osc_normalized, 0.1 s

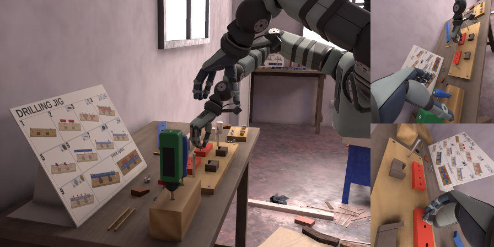R 541 -45 56, 0 1 -100, 71 71 0, 6, tips 13 29 105, 20 46 105, 6 49 105, -8 34 53. L 413 324 285, -1 0 -100, -86 51 1, 81, tips 13 10 103, 18 -89 104, 3 -89 105, -11 -90 102. Base. Camera 251 1181 432, 26 -94 -23, -96 -27 0

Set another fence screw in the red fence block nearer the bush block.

[0.000, 0.004, 0.004, 0.000, 0.000, 0.000, 0.82, 0.000, 0.000, 0.000, 0.000, 0.000, 0.000, 0.000, 0.000, 0.000, 0.000, 0.000, 0.000, 0.000, 0.000, 0.000, 0.000, 0.000, 0.000, -1.00, 0.000, 0.000, 0.000, 0.000, 0.000, 0.000, 0.000, 0.000, 0.000, 0.000, 0.000, 0.000, 0.000, 0.000, 0.000]
